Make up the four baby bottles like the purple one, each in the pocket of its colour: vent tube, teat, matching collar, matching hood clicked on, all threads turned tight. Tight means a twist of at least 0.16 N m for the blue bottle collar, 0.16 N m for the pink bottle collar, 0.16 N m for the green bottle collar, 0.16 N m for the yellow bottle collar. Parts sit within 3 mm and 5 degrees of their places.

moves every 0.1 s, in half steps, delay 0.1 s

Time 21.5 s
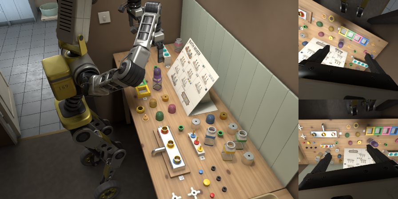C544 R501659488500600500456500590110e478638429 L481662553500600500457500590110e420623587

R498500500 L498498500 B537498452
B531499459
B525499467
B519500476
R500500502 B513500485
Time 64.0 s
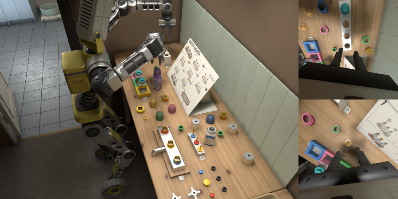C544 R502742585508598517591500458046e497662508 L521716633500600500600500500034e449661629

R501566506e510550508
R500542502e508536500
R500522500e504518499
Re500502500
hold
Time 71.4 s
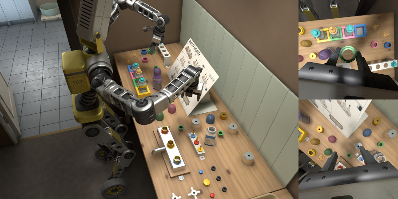C544 R547717475510595530594500467070e488669411 L491713579466594501499499600049e452644617

R581526403502496498500 L418536420496420501500e467518541
R580534405502496498500 L433546435496438503500
R570544417 L457546457498460502500
R555550437502498498500 L479540477498480500500
R536548463 L492526491498492500500
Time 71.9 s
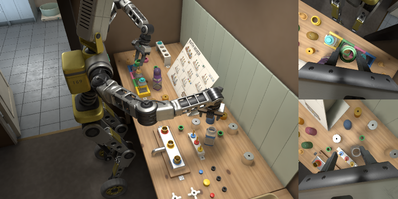C544 R568728449510594533595501470070e492675414 L473724563472594481444500583049e445647625

R519540484 L497512496
R507524497
R502510500
hold
hold
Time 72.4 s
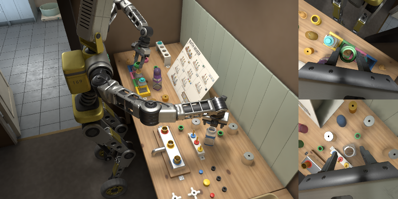C544 R570734447510594533596500470070e494677416 L473725562472594480443500582049e446648625

hold
L500520500
L500540500
L500552500
L500552500
L500542500e515526503
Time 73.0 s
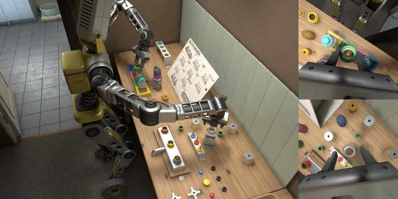C544 R570734447510594533595500470070e494677416 L473733562471594480443500582049e448651625

L500526500500500498511e509524504
L500512500e503514506
Le502504500
hold
L502500500502500498500
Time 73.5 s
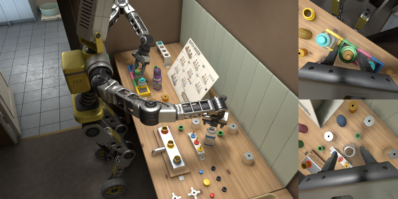C544 R570734447510594533595500470070e494677416 L472739562472594480443500582060e450656626

L502498502512500486500
L503498504521494474500
L504500501527466470500
L507502503527434472500
L505502503521412482500e501468475
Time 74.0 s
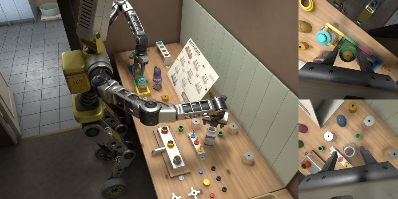C544 R570734447510594533595500470070e494677416 L473739562489599492435499576060e450648622

L500502502512404490500
L500502502505416495500
L500500500502436500485
L500498500500462500500
L500500502500486500500
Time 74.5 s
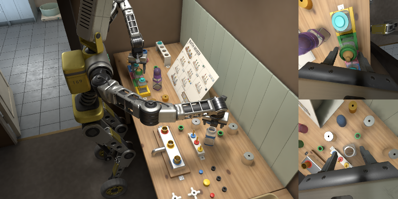C544 R570734447510594533595500470070e494677416 L474739563500600500401500512049e450642616

L500500500
L502500500500506500495
L500502500500544500500
L500502500500588500500
L500504500500610500500e503520514
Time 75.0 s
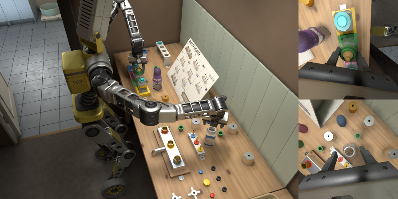C544 R570734447510594533595500470070e494677416 L474739563500600500404500527049e451644618

L500504500500616500500
L500504500500616500500
L500504500500616500500e504520511
L500504500500616500500
L500504500500616500500
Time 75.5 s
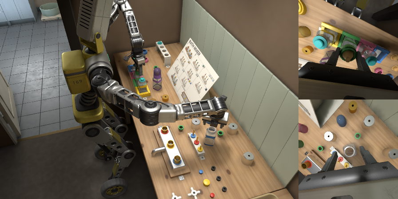C544 R570734447510594533595500470070e494677416 L474740563500600500478500597049e451649621

L500504500500616500500e503516506
L500504500500616500500
L500504500500616500500
L500502500500616500500e503514504
L500502500500618500500
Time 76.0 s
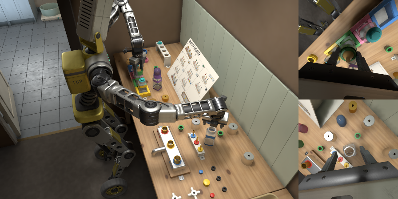C544 R570734447510594533595500470070e494677416 L474740563500600500568500574049e451653624

L500502500500618500500
L500502500500616500500e503512504
L500502500500614500500
L500502500500616500500
L500502500500616500500e502510502
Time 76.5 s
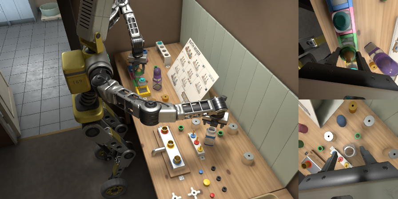C544 R570734447510594533595500470070e494677416 L474740563500600500593500464049e451657626

L500502500500616500500
L500502500500616500500
L500502500500616500500e502508502
L500502500500616500500
L500502500500616500500
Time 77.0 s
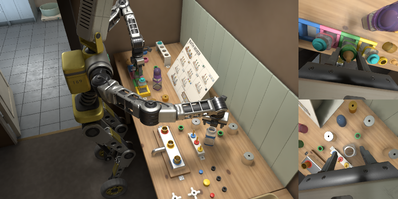C544 R570734447510594533595500470070e494677416 L474740563500600500512500401049e452659626

L500502500500616500500e500508502
L500502500500616500500
L500502500500610500500e500506502
L500502500500572500500
L500502500500528500500
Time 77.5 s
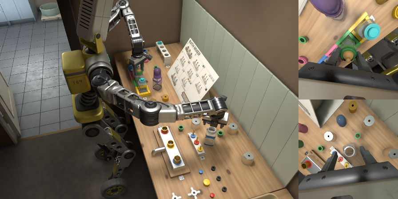C544 R570734447510594533595500470070e494677416 L474740563500600500426500433049e452661627

hold
hold
L500502500500500500510
hold
L500500500500494500500
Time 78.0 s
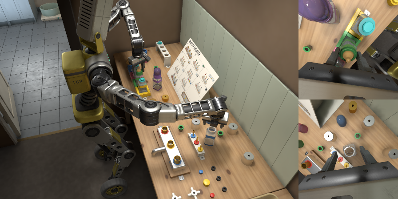C544 R570734447510594533595500470070e494677416 L474740563500600500418500443059e452661627

L500498500500454500500
L500498500500410500500e499488496
L500498500500388500500
L500500500500382500500
L500500500500382500500e499492496
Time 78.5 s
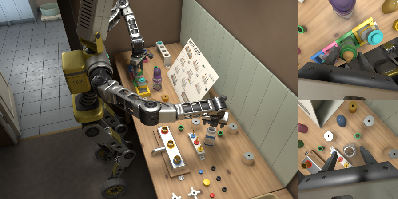C544 R570734447510594533595500470070e494677416 L474740563500600500471500404059e452660627

L500500500500382500500
L500500500500382500500
L500500500502382500500e503488493
L500500500502382500500
L500500500500382500500e499486494
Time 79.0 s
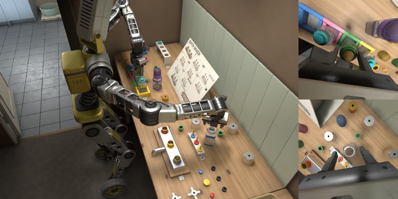C544 R570734447510594533595500470070e494677416 L474740563500600500572500431059e452657625

L500500500500382500500
L500500500500388500487
L500500500500426500500e499490496
L500500500500472500500
hold
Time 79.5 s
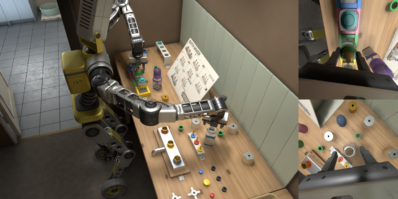C544 R570734447510594533595500470070e494677416 L474740563500600500599500511048e452654624

L500500500500506500500
L500500500500540500496
L500500500500580500500
L500500500500600500500e501510504
L500502500500604500500
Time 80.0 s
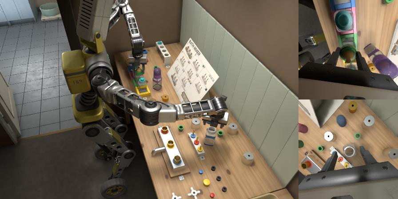C544 R570734447510594533595500470070e494677416 L474740563500600500596500472048e452656625

L500502500500604500500e501508504
L500502500500604500500
L500502500500604500500
L500502500500604500500e500508502
L500502500500604500500
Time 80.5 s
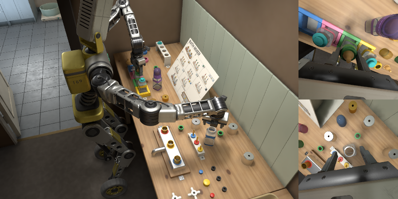C544 R570734447510594533595500470070e494677416 L474740563500600500532500405048e452659626

L500502500500606500500
L500502500500606500500e500506502
L500502500500604500500
L500502500500604502500
L500502500500600502500e502506502
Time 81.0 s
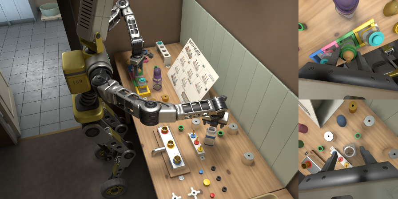C544 R570734447510594533595500470070e494677416 L474741563500600500447500415048e452660627

L500502500500566500500
hold
L500502500500504500500
hold
L500502500500500500511
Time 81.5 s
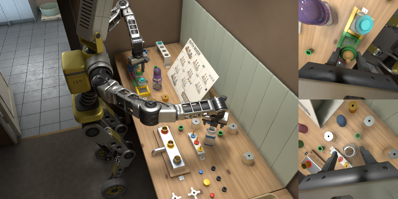C544 R570734447510594533595500470070e494677416 L474741563500600500413500450048e452661627

hold
hold
hold
L500498500500494500500
L500498500500456500500
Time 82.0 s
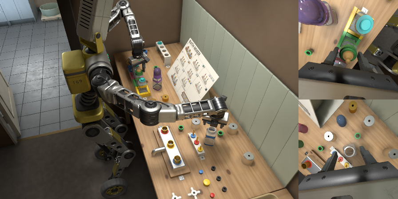C544 R570734447510594533595500470070e494677416 L474741563500600500413500451059e452662627

L502498500500414500500e500492498
L500500500500394500500
L500500500500388500500e499490496
L500500500500388500500
L500500500500388500500
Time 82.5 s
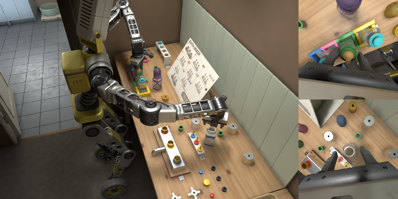C544 R570734447510594533595500470070e494677416 L474741563500600500479500402059e452660626

L500500500500388500500e499490496
L500500500502388500500
L500500500502388500500
L500500500500388500500e499488496
L500500500500388500500
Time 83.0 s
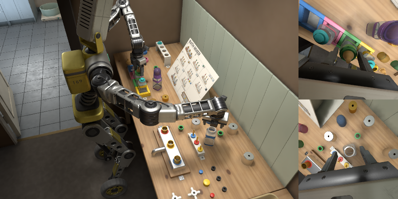C544 R570734447510594533595500470070e494677416 L474741563500600500574500433059e452657625

L500500500500388500500
L500500500500386500500e499488494
L500500500500386500500
L500500500500388500500
L500500500500388500500e499488492
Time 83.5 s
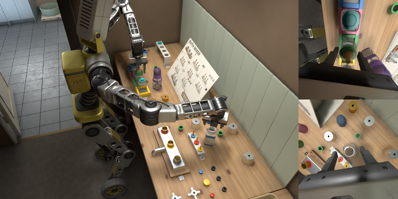C544 R570734447510594533595500470070e494677416 L474741563500600500598500521059e452655624

L500500500500388500500
L500498500500388500500
L500500500500388500500e500484492
L500500500500388500500
L500500500500388500500
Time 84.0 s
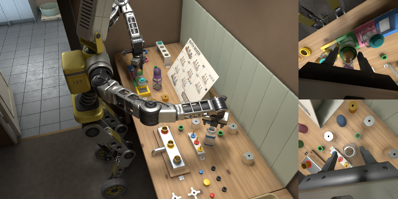C544 R570734447510594533595500470070e494677416 L474741563500600500530500595059e451652623

L500500500500388500500e500484488
L500500500500388500500
L500500500500388500500
L500500500500388500500e499482486
L500500500500394500486
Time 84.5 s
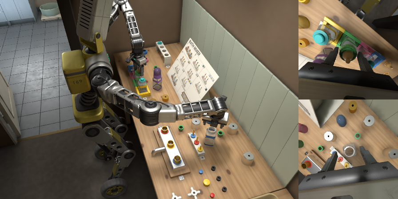C544 R570734447510594533595500470070e494677416 L474741563500600500425500566059e451646619

L500500500500430500500
L500500500500472500500
hold
L500500500500506500500
L500500500500544500495
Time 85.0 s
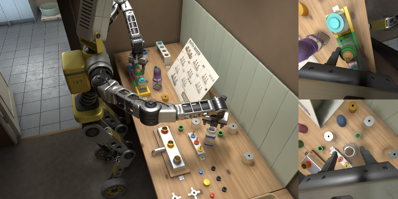C544 R570734447510594533595500470070e494677416 L474741563500600500405500530049e451645618

L500500500500586500500e501512508
L500500500500608500500
L500500500500614500500
L500502500500614500500e500514510
L500502500500612500500
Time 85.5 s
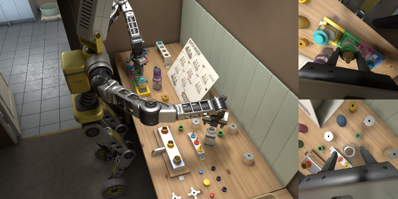C544 R570734447510594533595500470070e494677416 L474741563500600500460500592049e451649621

L500500500500612500500
L500500500500614500500e501514508
L500502500500614500500
L500502500500614500500e501510506
L500500500500614500500
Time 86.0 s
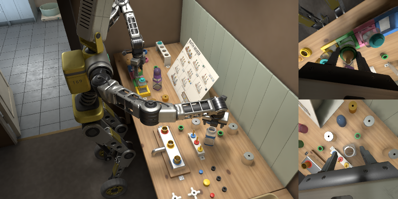C544 R570734447510594533595500470070e494677416 L474741563500600500560500580049e452653623

L500500500500614500500
L500502500500612500500e501510504
L500502500500612500500
L500500500500614500500
L500500500500614500500e501510504
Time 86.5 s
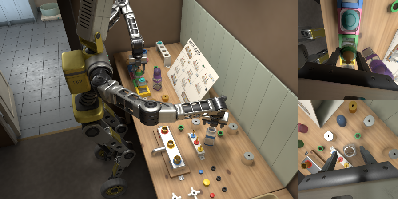C544 R570734447510594533595500470070e494677416 L474741563500600500599500487049e452657625

L500502500500614500500
L500502500500614500500
L500502500500612500500e502506500
L500500500500612500500
L500500500500614500500
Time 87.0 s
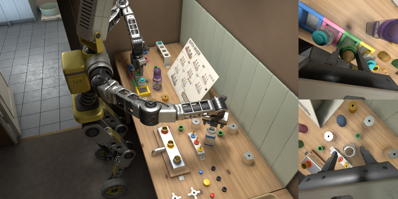C544 R570734447510594533595500470070e494677416 L474741563500600500538500407049e452659626

L500502500500614500500e502508502
L500502500500614500500
L500502500500610500500
L498500500500574500504
L500500500500532500504
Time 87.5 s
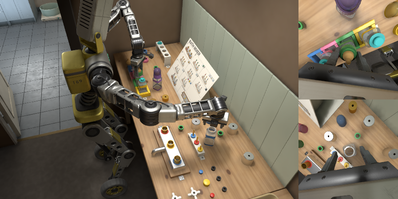C544 R570734447510594533595500470070e494677416 L474741563500600500444500417050e452661627

L500500500
L500500500500502500504
L500500500500502500500
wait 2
L500500500500546500500e500496498
L500500500500582500500
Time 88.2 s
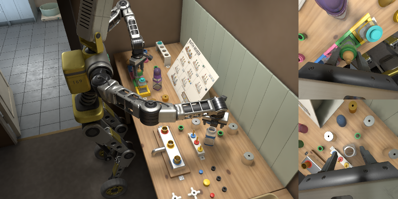C544 R570734447510594533595500470070e494677416 L474741563500600500429500430048e452661627

L500500500500562500500
hold
hold
hold
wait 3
R500518500500498500500 L500500500500504500511
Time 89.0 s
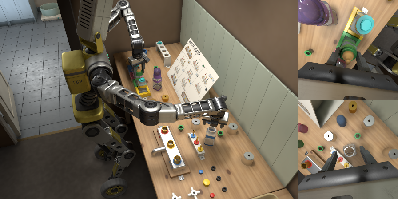C544 R570734447510594533595500470070e494677416 L474741563500600500413500450049e452662627

R500538500
R502556500500498500500
R502562500 L500498500
R500556500 L500488500
R500540500 L500472500
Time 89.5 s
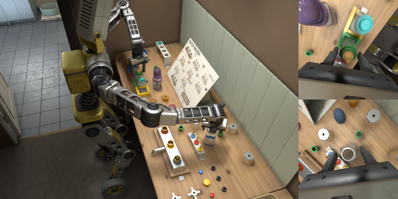C544 R570748447509594533596500472070e495682417 L474740563500600500412500452060e452661627

R500522500 L500446500
R500508500500500500475 L503420504500496500500e472458503
R500502500 L513396514500478500500e458450506
Re502494502 L526384532500456500500e451454509
L547398556500438500500e454470513
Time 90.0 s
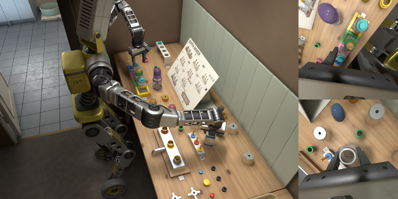C544 R570750447510594533596500472049e496683417 L477717566500600500422500438060e443651629

L566420577500426500500e463484511
R500490500500500500494 L579446593500418502500e477494508
R500476500 L586466600500416502500e493498503
R500452500 L589484605502418500500e506502499
R500430500 L587496604502424500500e517506495
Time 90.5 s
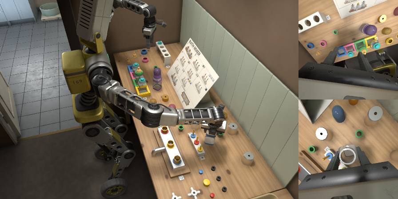C544 R570745447510594533596500472049e495680417 L498703591500600499484499401060e438649631

R500406500 L577508593502438500500e525510491
R500392500 L564518577502454500500e527512491
R500384500 L545522553502470500500
R500386500 L528524531502484498500
R498398500 L515518513
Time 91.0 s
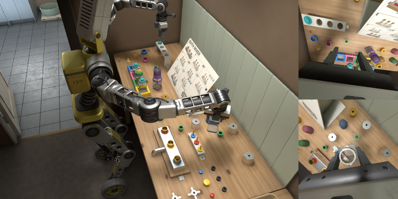C544 R570720447510594533596500472049e494673416 L512706608499600499522499403060e443652629

R500414502 L505510503502500500500
R500440500
R500462500
R500480500 L500500500
hold
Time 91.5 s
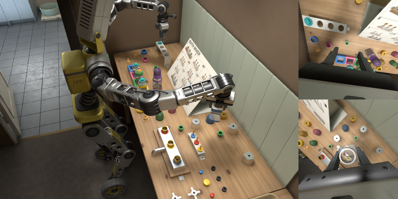C544 R570702447509594533596500472049e495666420 L513708609500600500523500403060e444653629

hold
hold
R500500500 B495500504
B483500514
B468499527
R496494503 L492496501 B457499536
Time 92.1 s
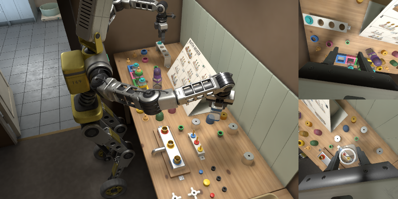C544 R568702450508594533597501474049e493666421 L506708610499600500526500403060e433653628

B455499538
B463499531
L504502499 B479499518
R503504495
hold
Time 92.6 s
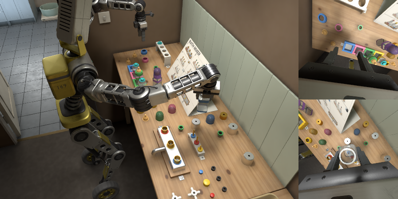C544 R556701461505594534599500485049e486666424 L477708614500600500536500407060e407653625

L504502499
hold
hold
hold
R500492500 L501490504500498500500
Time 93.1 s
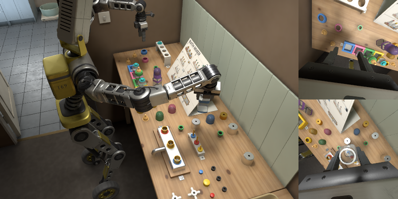C544 R557701460505594534599500485049e486666424 L479708614500600500535500407060e408653625

R498482502 L502480510500494500500
R489468516 L506476531500484500500
R476460535 L513480557500470500500
R454466570500498500500 L518496582500452500500
R435480598500494500500 L520516594500440500500e524516496
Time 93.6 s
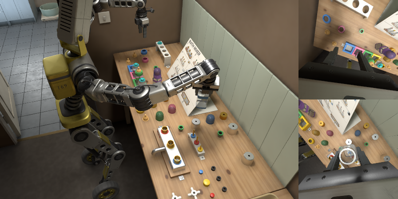C544 R554694466505594534599500485049e485663424 L481703623500600500551500414060e410653624

R428488612500492500500 L517540580500444500500e524522497
R426492614500492502500 L512552555502454500500e516524501
R424496614500492502500 L505550528502470500500e507520505
R424498612502490500500 L502536510502486498500e499512506
R424500612502490500500 L500520502500494500500
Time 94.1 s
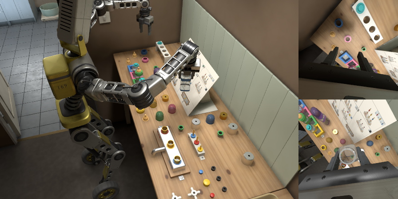C544 R534692496503594533600500492049e486660427 L484714638500600500581500442060e413658624

R426500612500490502500e515476548 L500508500500498500500
R426504612500490502500e517474560
R426504612502488500500e516476564
R426506612502488500500e516478572
R426508612500488500500e513480581
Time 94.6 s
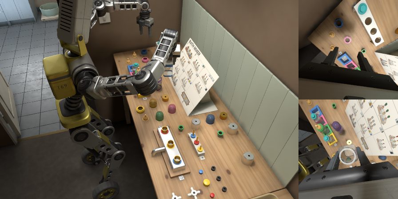C544 R515692523500594534600500501049e489655439 L484716638500600500582500443060e414659624

R426510612500488500500e509482590
R428512612502490500500e503484593
R428514612502490500500
R428518612500488500500
R427524610500488500500
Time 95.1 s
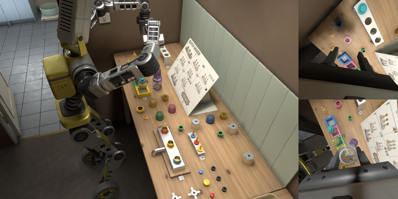C544 R493696557496594534599500512049e491650470 L484715638500600500582500443060e414659624

R427528610502490500500
R429532607502490500500
R431538607502490500500e463516607
R434552602502492500500e459526604
R439566597502492500500e456538598
